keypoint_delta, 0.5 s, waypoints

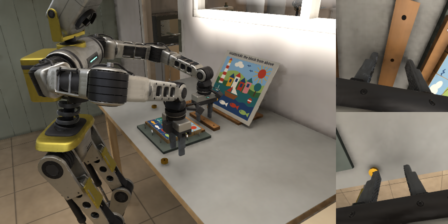R 7 514 808, 0 100 0, 50 0 -87, 45. L 142 572 1164, 0 100 0, -87 0 -49, 54. Base. Camera 601, -2 42 91, 100 5 0

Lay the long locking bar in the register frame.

R500500500499500500499500500 L500505500500500499500500499 B500500500
